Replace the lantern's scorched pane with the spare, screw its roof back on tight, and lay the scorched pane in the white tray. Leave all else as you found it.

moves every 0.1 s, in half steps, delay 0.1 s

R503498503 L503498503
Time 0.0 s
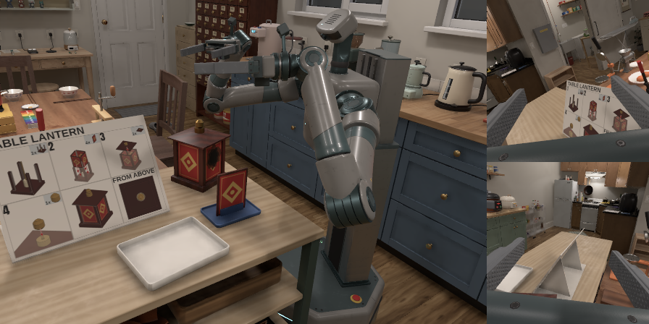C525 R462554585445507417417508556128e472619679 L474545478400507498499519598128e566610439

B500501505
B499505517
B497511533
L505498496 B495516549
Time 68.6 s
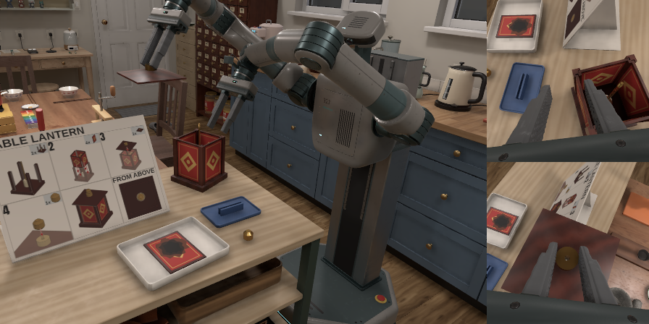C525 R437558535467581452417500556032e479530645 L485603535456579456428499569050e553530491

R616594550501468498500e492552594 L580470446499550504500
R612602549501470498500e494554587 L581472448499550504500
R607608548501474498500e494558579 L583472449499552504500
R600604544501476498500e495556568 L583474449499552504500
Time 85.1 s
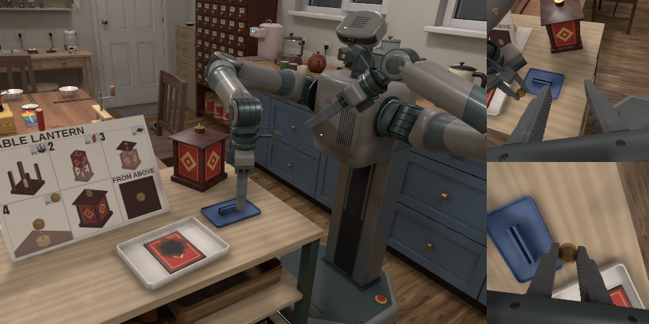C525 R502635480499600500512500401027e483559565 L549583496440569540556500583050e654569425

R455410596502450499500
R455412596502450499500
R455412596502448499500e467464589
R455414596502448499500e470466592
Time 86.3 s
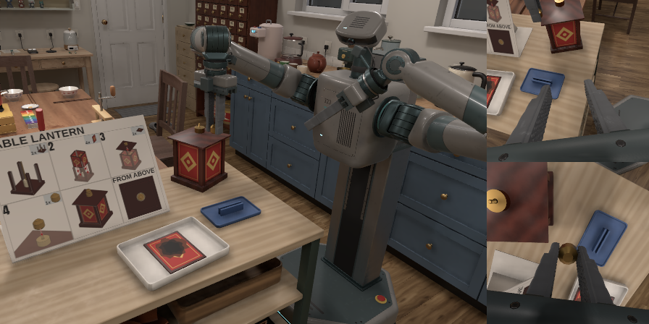C525 R480599525500600499581500441027e468547611 L549583496440569540556500583050e654569425

R444484616502450499500
R448492609502454499500
R455498598502460499500
R468508576500470500500
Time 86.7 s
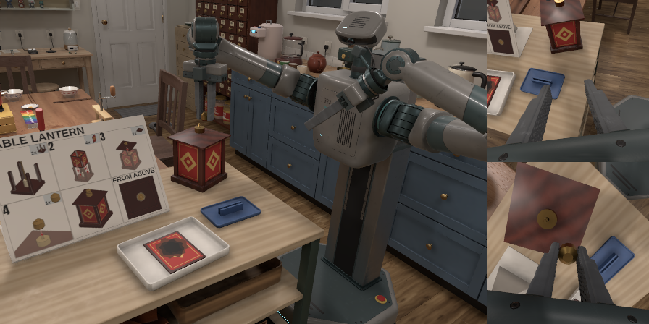C525 R471597542500600500593500464027e465551626 L549583496440569540556500583050e654569425

R478520554501480502500
R486530531501488502500
R494532516
R500524506
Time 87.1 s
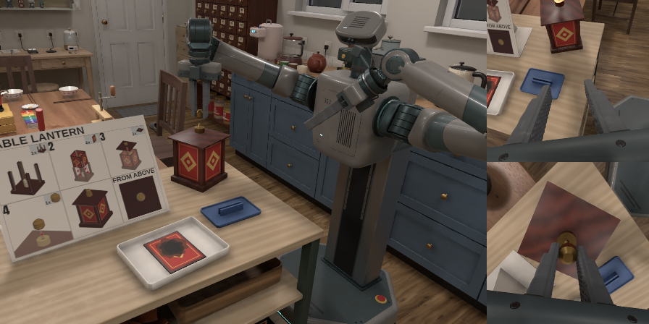C525 R467600551500600500597500475027e464555633 L549583496440569540556500583050e654569425

R501514502
hold
hold
hold
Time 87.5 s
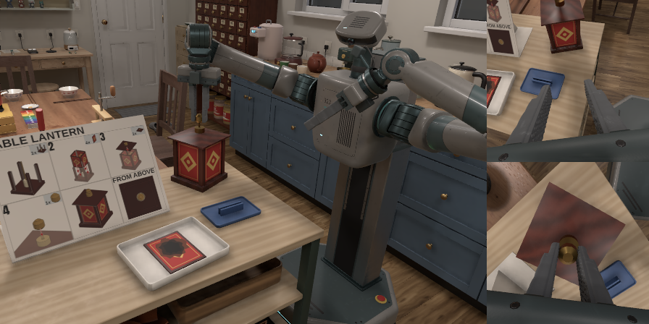C525 R467603551500600500597500476027e464556633 L549583496440569540556500583050e654569425

hold
R502500501
R502502501
R502506501e500500500
R502510501
R501512504
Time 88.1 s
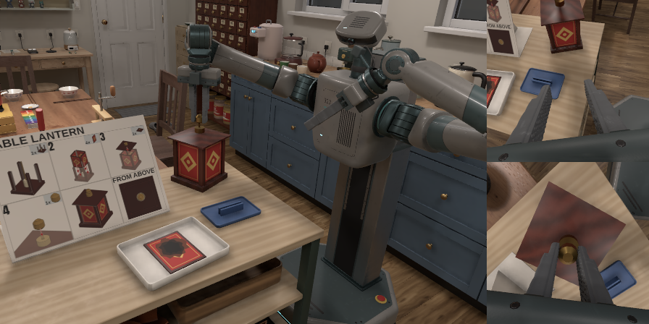C525 R467604551500600500597500476027e464556633 L549583496440569540556500583050e654569425

R501514504
R501514504
R502510501
hold
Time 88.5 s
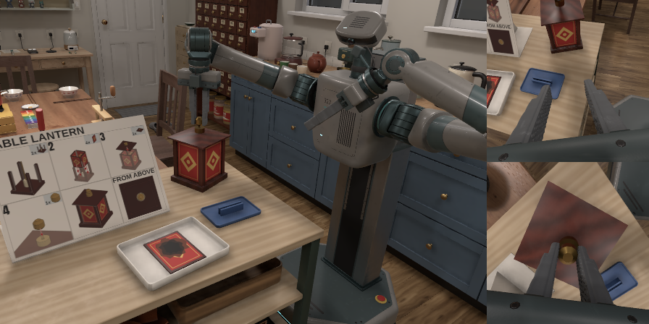C525 R467606551500600500597500476027e463558634 L549583496440569540556500583050e654569425

hold
hold
R503500503500544500500
R503500503500590500500e504486501
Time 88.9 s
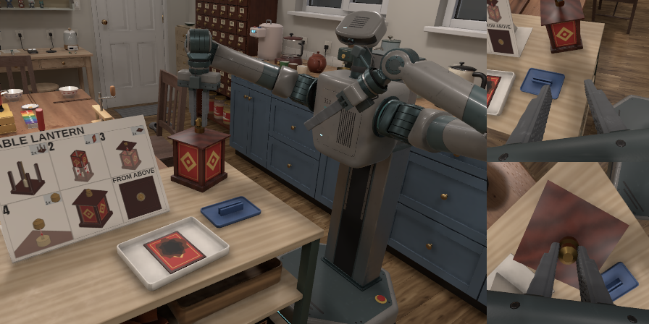C525 R467606551500600500597500475027e463558634 L549583496440569540556500583050e654569425

R503500503500630500500
R503500503500644500500e511470503
R503500503500650500500
R503500503500652500500
